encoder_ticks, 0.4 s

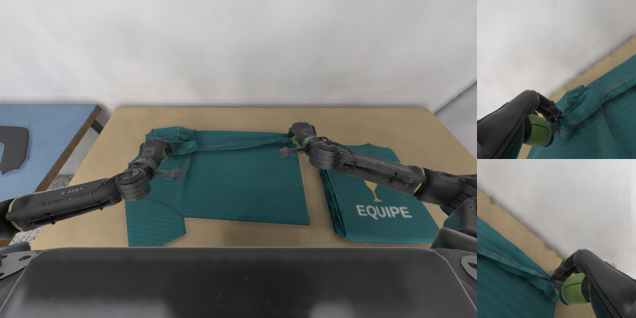R joints 51 59 -79 119 -1 -58 83, 514 -217 42, 41 1 -91, 91 5 41, 0, tips 15 51 120, 19 59 126, 3 57 126, -12 51 122, -28 53 109. L joints 35 71 -72 134 -15 -67 93, 436 267 51, 47 5 -88, -88 -8 -47, 0, tips 13 -49 120, 24 -54 125, 4 -57 126, -12 -50 122, -27 -53 110. Torso joints 392. Base. Head 0 57. Camera 91 0 547, 54 0 -84, 0 -100 0
2624,2715,1153,3400,2040,1393,2988,0,15,51,120,19,59,126,3,57,126,-12,51,122,-28,53,109,2443,2851,1224,3568,1874,1287,3112,0,13,-49,120,24,-54,125,4,-57,126,-12,-50,122,-27,-53,110,392,0,0,2048,2048,2701

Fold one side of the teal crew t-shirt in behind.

2620,2717,1153,3400,2034,1398,2989,0,21,76,104,19,36,115,5,45,120,-12,51,122,-28,53,109,2436,2848,1221,3566,1864,1287,3117,0,20,-75,104,20,-36,115,4,-46,120,-12,-51,122,-27,-53,110,392,0,0,2048,2048,2701
